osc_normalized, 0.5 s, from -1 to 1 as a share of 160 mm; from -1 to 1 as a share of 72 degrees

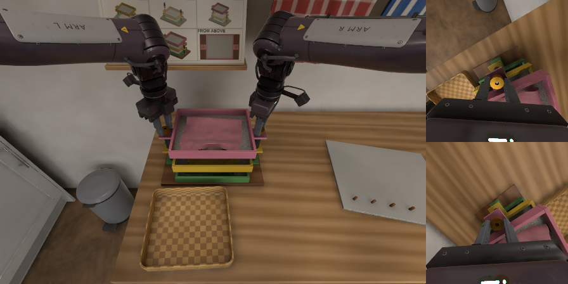R 573 -150 186, 0 0 -100, -85 53 0, 28. L 573 154 185, 0 0 -100, 84 -54 0, 29. Base. Head 0 47. Camera 136 0 593, 68 0 -73, 0 -100 0

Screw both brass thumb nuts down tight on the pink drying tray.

[0.001, -0.003, 0.000, 0.000, 0.000, -0.033, 0.69, 0.000, 0.001, -0.005, 0.000, -0.005, -0.032, 0.29, 0.000, 0.000, 0.000, 0.000, 0.000]
